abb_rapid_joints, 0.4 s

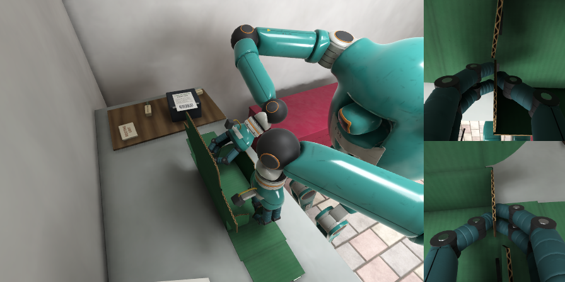R joints 113 54 -95 117 -147 80 15, 607 -102 39, 80 -6 -59, -6 -100 2, 0, tips 0 -7 145, 12 6 146, -12 7 147. L joints 110 49 -73 82 -85 92 -33, 562 106 38, -4 0 -100, 0 -100 0, 0, tips 0 8 145, 12 -6 147, -12 -5 145. Torso joints 395. Base. Camera 768 291 530, -27 -66 -70, -92 38 0
T_ROB_R: MoveAbsJ [113.1,54.2,-94.6,117.2,-147.3,79.7,15.4], vmax, fine, tool0;
T_ROB_R: g_MoveTo 0.0;
T_ROB_R: Set_thumb [0.0,-7.1,144.6];
T_ROB_R: Set_index [11.5,6.3,146.0];
T_ROB_R: Set_middle [-11.5,6.6,147.0];
T_ROB_L: MoveAbsJ [110.1,49.1,-73.5,82.4,-84.8,91.6,-32.5], vmax, fine, tool0;
T_ROB_L: g_MoveTo 0.0;
T_ROB_L: Set_thumb [0.0,7.9,144.6];
T_ROB_L: Set_index [11.5,-6.1,147.4];
T_ROB_L: Set_middle [-11.5,-4.9,144.9];
Set_torso [395.4];
Set_base [0.0,0.0,0.0];

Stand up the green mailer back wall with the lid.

T_ROB_R: MoveAbsJ [112.8,54.0,-94.8,116.9,-146.3,79.1,14.8], vmax, fine, tool0;
T_ROB_R: Set_thumb [0.0,20.0,127.6];
T_ROB_R: Set_index [11.5,-20.5,131.8];
T_ROB_R: Set_middle [-11.5,-16.3,134.0];
T_ROB_L: MoveAbsJ [109.3,48.9,-74.0,82.0,-86.1,90.4,-32.7], vmax, fine, tool0;
T_ROB_L: Set_thumb [0.0,-20.1,126.2];
T_ROB_L: Set_index [11.5,19.0,132.4];
T_ROB_L: Set_middle [-11.5,19.2,132.8];
Set_base [0.1,0.2,0.0];
